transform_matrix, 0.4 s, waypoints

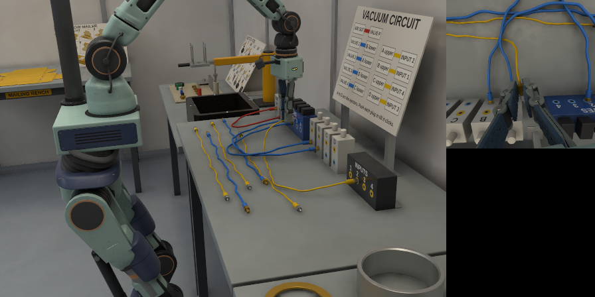R 545 55 117, 0 1 -100, -22 98 1, 10. Base. Camera 92 -1393 564, 16 93 -34, 98 -19 -5
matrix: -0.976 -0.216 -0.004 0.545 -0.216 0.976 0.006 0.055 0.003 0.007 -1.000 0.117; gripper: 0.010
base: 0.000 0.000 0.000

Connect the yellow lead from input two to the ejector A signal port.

matrix: -1.000 0.000 0.004 0.574 0.000 1.000 -0.006 0.034 -0.004 -0.006 -1.000 0.081; gripper: 0.000
